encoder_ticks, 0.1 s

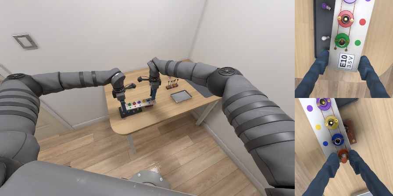R joints 93 -3 -109 55 -102 88 -79, 616 63 898, 2 2 -100, 95 32 2, 19. L joints 85 51 -99 106 -125 95 -34, 502 253 875, 0 0 -100, -88 -48 0, 59. Camera 99 14 1427, 68 12 -73, 17 -99 0
3102,2018,805,2679,882,3050,1152,19,3019,2627,926,3254,629,3126,1659,59

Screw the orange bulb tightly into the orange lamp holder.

3102,2017,805,2679,882,3051,1152,8,3018,2629,928,3255,630,3123,1659,50
